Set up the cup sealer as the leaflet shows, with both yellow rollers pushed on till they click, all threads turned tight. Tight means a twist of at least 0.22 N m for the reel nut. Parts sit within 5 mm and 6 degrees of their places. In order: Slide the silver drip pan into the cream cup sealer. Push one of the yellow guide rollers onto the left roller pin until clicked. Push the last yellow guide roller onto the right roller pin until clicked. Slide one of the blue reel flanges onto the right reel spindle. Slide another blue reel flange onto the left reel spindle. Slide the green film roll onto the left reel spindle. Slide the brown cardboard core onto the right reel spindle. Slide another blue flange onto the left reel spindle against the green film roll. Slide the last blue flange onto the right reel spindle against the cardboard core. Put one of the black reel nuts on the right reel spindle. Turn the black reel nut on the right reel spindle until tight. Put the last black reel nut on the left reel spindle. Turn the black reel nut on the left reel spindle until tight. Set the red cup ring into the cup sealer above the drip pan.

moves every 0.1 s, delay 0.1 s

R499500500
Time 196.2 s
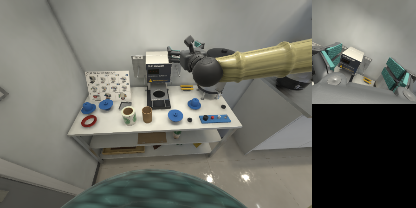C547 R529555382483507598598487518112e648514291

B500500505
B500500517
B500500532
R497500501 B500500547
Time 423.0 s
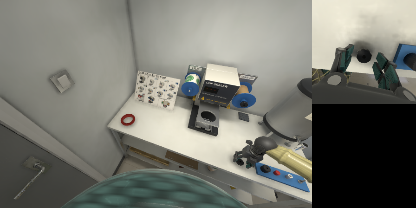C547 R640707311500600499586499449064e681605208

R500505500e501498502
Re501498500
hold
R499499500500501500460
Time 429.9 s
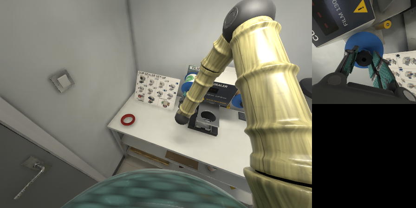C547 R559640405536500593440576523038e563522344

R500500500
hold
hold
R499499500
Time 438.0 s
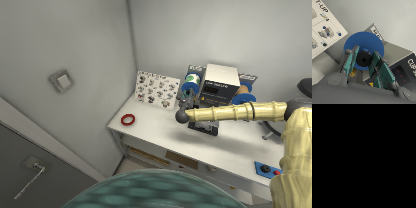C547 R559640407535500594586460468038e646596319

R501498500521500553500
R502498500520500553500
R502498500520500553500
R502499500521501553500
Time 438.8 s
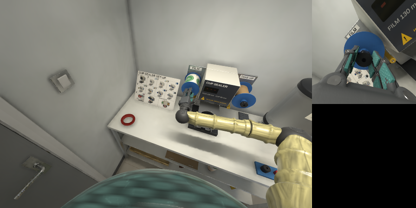C547 R559639407535500594536592486038e649624306

hold
hold
R500500499500500500500
hold
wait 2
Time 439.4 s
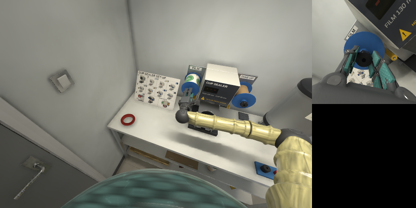C547 R559639407535500594535593487038e649624306

R500499500
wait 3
R501499499500500499516
R502499499498501494500
R500499500491501477500
R497500501484500459500
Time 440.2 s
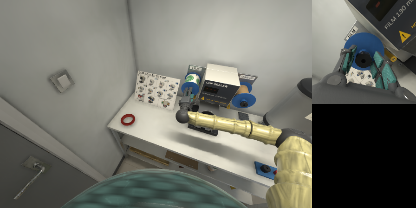C547 R560639407536500593543589484054e649621307

R497500501481500450500
R499500500481500449500
R500500500480501449500
R500499500480501449500
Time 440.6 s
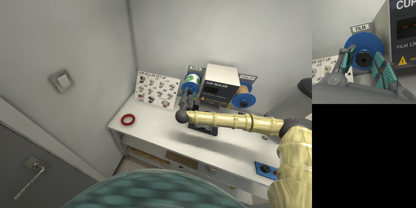C547 R559639407535499594590530467054e648607314

R499499500480501449500e494467515
R498499500480501449500
R499500500480501449500
R499500500480501450500
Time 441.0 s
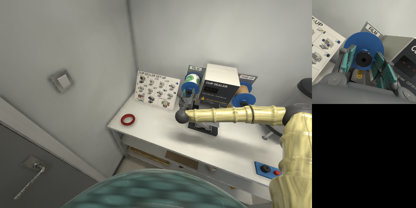C547 R559639407535499593574440471054e644591322

R499499500479501449500
R499499500479501449500
R499499500480501450500
R499500500480501450500e474459517
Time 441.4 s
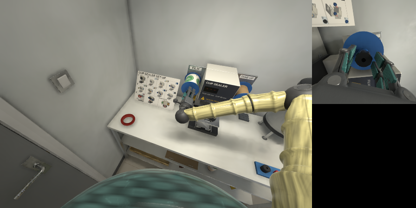C547 R559639407535499594517402493054e636572329

R499500500480501450500
R498499500480501449500
R498499500480501449500
R498500500479501449500
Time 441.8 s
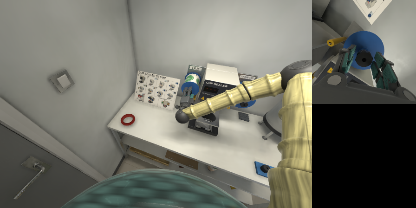C547 R559639407535499594435428523054e620552337

R498500500480501450500e450457514
R498500499482501453481
R498500499488501472500
R498500500497501495500
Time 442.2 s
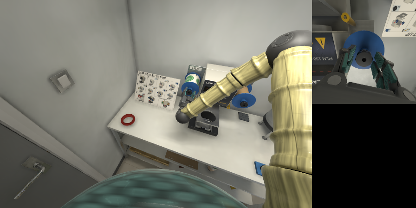C547 R560639407535499594407485534044e601536341

R498500500508501522500
R499500500516500543500e549537490
R499500500519500551495
R499500500519500552500
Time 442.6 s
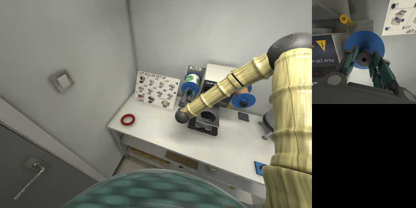C547 R559639407536499593421446530039e616549338

R498500501520499553500
R498500501520499553500
R498499501520499552500e535549481
R498499501520499552500
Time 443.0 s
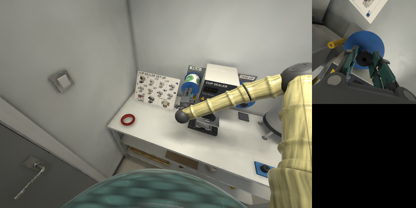C547 R559640407536500593486401505039e634570330

R498499501520499551500
R498498501520499551500
R499498501520499551500
R499498500520499551500
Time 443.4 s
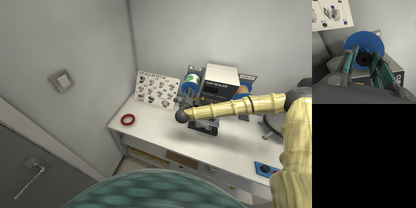C547 R559640407536500593560423477039e643589323

R499498500520499551500
R500498500520499551500
R500497500521499551500e508538482
R500498500521499551500
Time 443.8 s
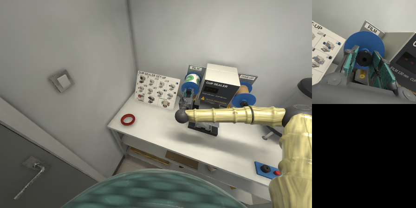C547 R559640407536500593593507464039e648605315

R500498500521499552500
R501498500520500551500
R501498500520500550500
R501498500519500547500
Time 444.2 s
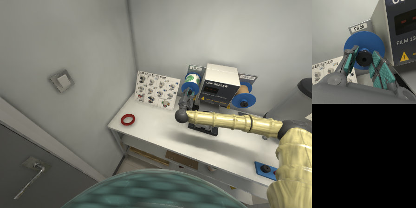C547 R559639407536500593557579478039e649620309

R502499500512500530500
R502499500505500510500
hold
hold
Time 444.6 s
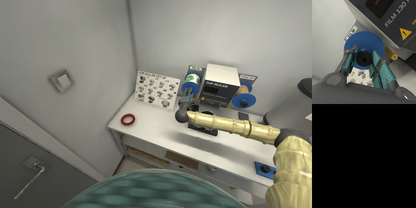C547 R559639407535500594533593487039e649624306

R500500500500500500500
hold
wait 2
R500500500500500500500
hold
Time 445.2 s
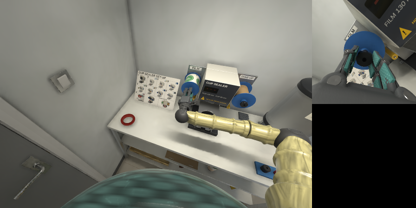C547 R559639407535501594532594487039e649625306

hold
hold
R500500500500500500500
hold
hold
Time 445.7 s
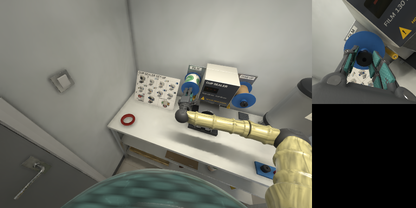C547 R559639407535501594531594488039e648625306

hold
R501499500499500497515
R502499500498500491500
R501499500491500474500
R499501499484500458500
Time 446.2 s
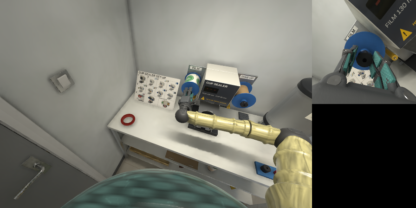C547 R559639407535500594541590485054e649621308

R498501500481501450500
R498500500480501449500
R499499500480501450500
R500499500480500450500
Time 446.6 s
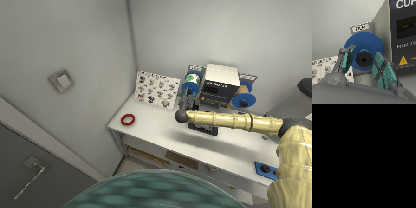C547 R559639407536499593589530466054e648607315

R499500500480500450500e493467515
R499500500480501449500
R499500500480501449500
R499499500480501450500
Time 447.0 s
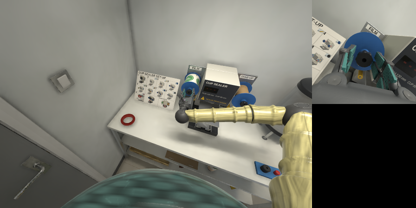C547 R559639407535499594581450469054e644591322

R499499500480501450500
R499499500480501450500
R499499500480501449500e480458516
R499500500480501450500
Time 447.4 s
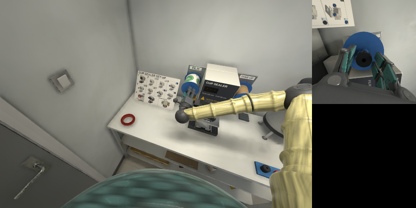C547 R559639407535499594509400496054e636572329

R499500500480501450500
R498499500480501449500
R498499500480501450500
R498500500480501450500
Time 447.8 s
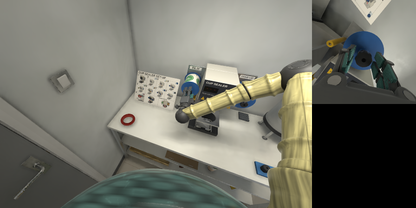C547 R559639407535499594444419520054e620552337

R498500500480501450500e450458514
R498500500482501453481
R498500500489501472500
R498500499497501496500
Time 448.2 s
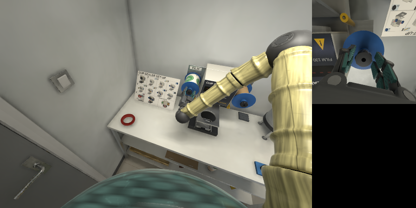C547 R560639407535499594407485534039e601537342

R498501500507500522500
R498501500515500542500
R498501500519500551495e554547487
R498501500520500553500
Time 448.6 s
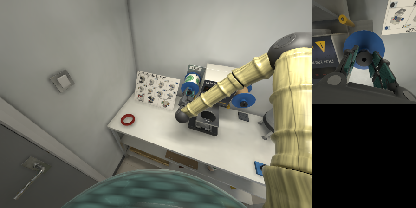C547 R559639407536500593422445529039e617549338

R497501500520499553500
R497500500520499552500
R497500501520499553500
R497499501520499553500
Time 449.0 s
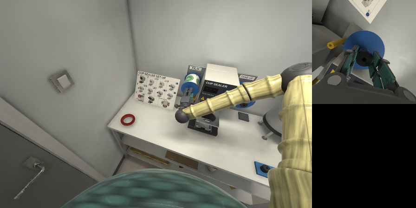C547 R560640407536500593487401505039e634570331

R497499501520499552500
R497499501521499552500e522547481
R497498501521499552500
R497498500521499553500
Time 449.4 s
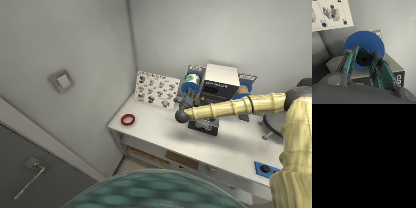C547 R559640407536500593567431474039e643589323

R498498500521499552500
R498497500521499552500
R498497500520499551500
R499497500520499551500
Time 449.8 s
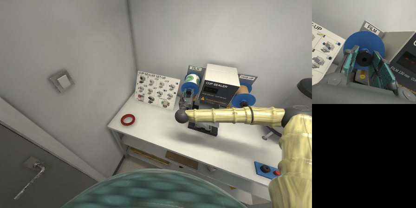C547 R559640407536500593593498464039e647606315

R499497500520499551500e504536483
R499498500520500550500
R500498500521500551500
R500498500519500547500
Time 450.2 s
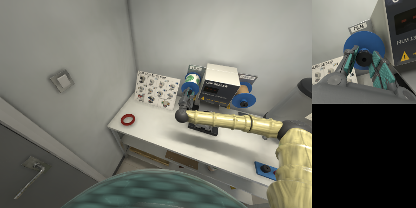C547 R559640407536501593563573475039e648620308

R500498499512500529500
hold
hold
R501499499501500499500
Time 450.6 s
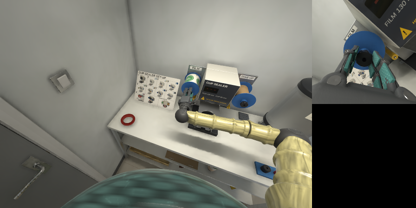C547 R559639407535501594533594487039e649625306

hold
R500499499500500500500
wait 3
R499499499500500500500
hold
hold
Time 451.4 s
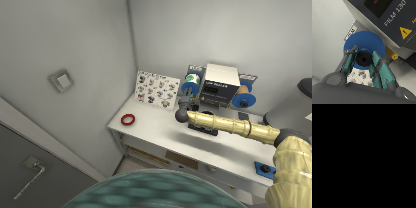C547 R559639407535501594532594487039e648625306

hold
R500499499500500499515
R500499499500500498500
R501499499498500494500
R500500500491500476500
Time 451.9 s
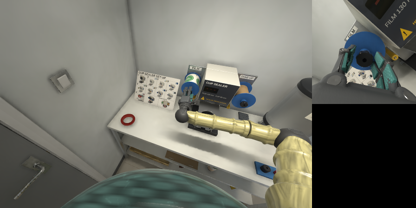C547 R559639407535500594536592486054e649624306

R499500500485501458500
R499500500481501451500
R499500500480500450500
R499499500480500450500
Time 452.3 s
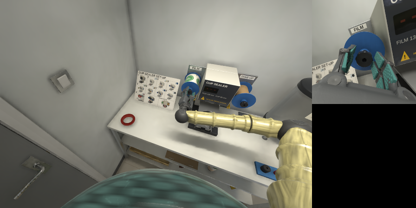C547 R559639407535500594585542468054e649611313

R500499500480501449500
R499500501480501450500e494468515
R498500501480500450500
R499499500480500450500
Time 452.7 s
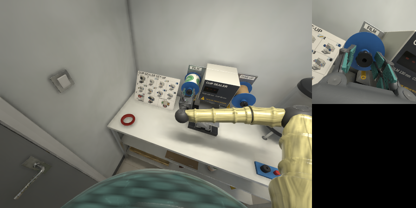C547 R559640408535499594581451469054e646596320

R500499500480501450500
R499500500480501450500
R499499500480501449500
R499499500480500449500
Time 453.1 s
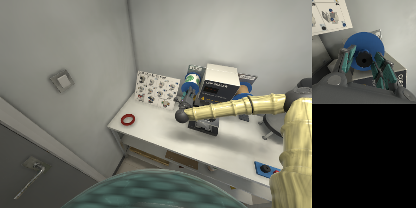C547 R559639408535499594520402492054e639578327

R499499500480500450500e475459516
R499500500481501451500
R498500500480501450500
R498499500480501450500
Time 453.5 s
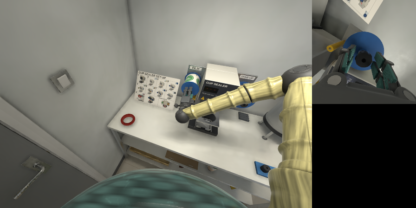C547 R559639408535499594446418519054e626558335

R498499499480501450500
R498500499480501450500
R498500500482501453481e450463512
R498500500489501472500
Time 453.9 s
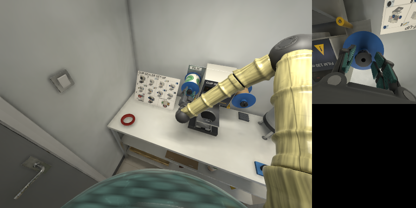C547 R559639408535499594409475533048e605539341

R499500500497501495500
R498500500508501522500
R498500500516500543500
R498500500519500551495
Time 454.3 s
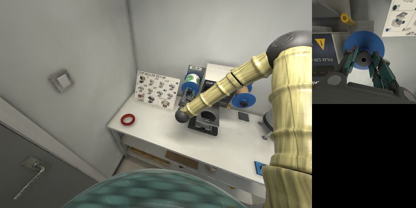C547 R559639407536500593424442529039e612545339

R498500500519500552500
R498500500520499552500
R498500501520499552500e539552482
R498500501520499553500
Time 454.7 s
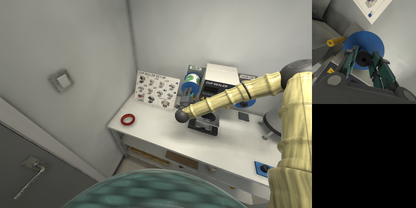C547 R559639408536500593480402508039e631565332

R498500501520499552500
R498500501520499552500
R498499501520499552500
R498499501520499552500
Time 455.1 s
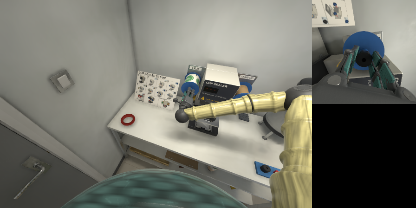C547 R559639408536500593554419479039e642585324

R498499501520500551500
R498499501521500551500
R498499501521500551500
R499499501521500552500e507539483
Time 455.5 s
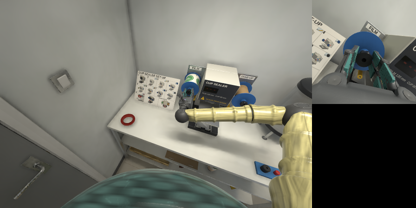C547 R559639408536500593593489464038e647601317

R499499500520500551500
R499499500520500551500
R499499500520500551500
R499499501520500551500
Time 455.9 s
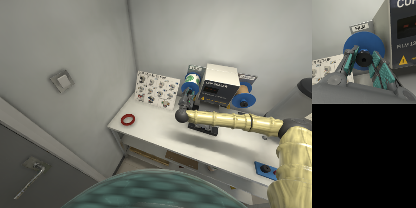C547 R559640408536500593569567473038e648617310

R499499500519500547500
R499499500512500529500
hold
R499499500501500501500
